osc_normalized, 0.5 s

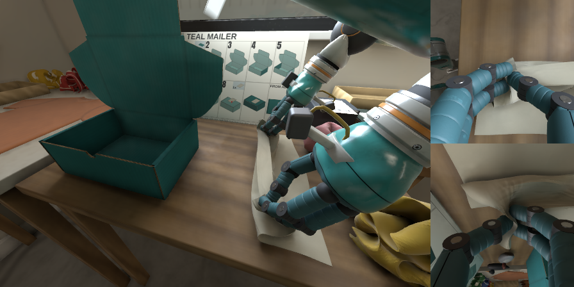R 558 -145 49, 13 46 -88, -96 28 1, 0, tips 0 4 142, 12 16 146, -12 17 145. L 320 -84 45, 14 46 -88, 96 -29 0, 0, tips 0 14 144, 12 3 145, -12 2 145. Base. Head 0 35. Camera 193 0 245, 82 0 -57, 0 -100 0

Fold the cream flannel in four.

[0.032, 0.110, 0.104, -0.089, 0.022, 0.001, 1.00, 0.000, 0.000, 0.000, 0.000, 0.000, 0.000, 0.000, 0.000, 0.000, 0.033, 0.123, 0.108, -0.076, 0.024, -0.001, 1.00, 0.000, 0.000, 0.000, 0.000, 0.000, 0.000, 0.000, 0.000, 0.000, 0.000, 0.000, 0.000, 0.000, 0.000]
